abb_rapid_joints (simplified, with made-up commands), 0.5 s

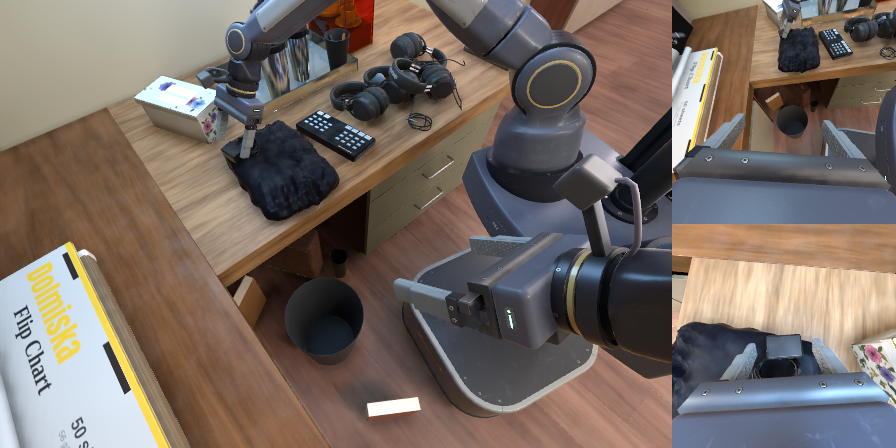R joints 42 48 1 64 16 43 99, 573 -535 761, 47 18 -87, 42 -91 3, 80. L joints -23 11 -8 120 39 33 76, 410 16 966, 26 -68 -68, -96 -15 -22, 110. Torso joints 419. Camera 572 116 1289, -20 -52 -83, -91 41 -4
T_ROB_R: MoveAbsJ [41.8,47.7,1.4,63.6,16.2,43.4,99.5], v10, fine, tool0;
T_ROB_R: g_MoveTo 80.0;
T_ROB_L: MoveAbsJ [-22.7,11.0,-7.6,119.8,39.3,32.9,75.8], v10, fine, tool0;
T_ROB_L: g_MoveTo 110.0;
Set_torso [419.4];

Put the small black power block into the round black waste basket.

T_ROB_R: MoveAbsJ [41.3,50.7,1.3,61.7,16.4,42.1,99.5], v50, fine, tool0;
